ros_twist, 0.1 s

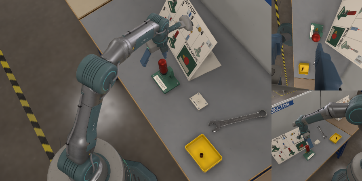R 508 379 282, 1 1 -100, 99 12 1, 90. Base. Camera 347 -415 1680, -1 43 -90, 94 -31 -16

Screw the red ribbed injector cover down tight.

twist: {linear: {x: -0.008, y: -0.008, z: 0.014}, angular: {x: 0.00, y: 0.00, z: 0.00}}
gripper: {position: 0.090}
cmd_vel: {linear: {x: 0.000, y: 0.000}, angular: {z: 0.00}}
